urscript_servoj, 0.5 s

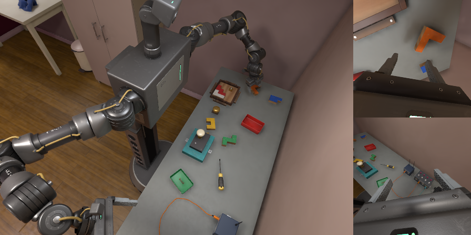R joints 85 123 -64 124 -46 37 -119, 324 -519 507, 71 48 -52, 68 -65 33, 110. L joints 73 74 -108 90 -43 -19 71, 454 606 96, 26 17 -95, 49 82 28, 72. Torso joints 915. Base. Camera 460 -535 1173, -27 49 -83, 86 50 2
servoj([1.4874, 2.1489, -1.1208, 2.1638, -0.7997, 0.6424, -2.0693]) # right
rq_move(0) # right
servoj([1.2702, 1.2861, -1.8796, 1.5778, -0.7549, -0.3247, 1.2469]) # left
rq_move(88) # left
set_torso([0.915])
set_base([0.000, 0.000, 0.0000])

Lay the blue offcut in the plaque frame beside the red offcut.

servoj([1.1503, 1.0687, -1.7278, 0.9973, -0.6210, 0.0426, 1.5214]) # left
set_base([0.000, 0.000, -0.0001])
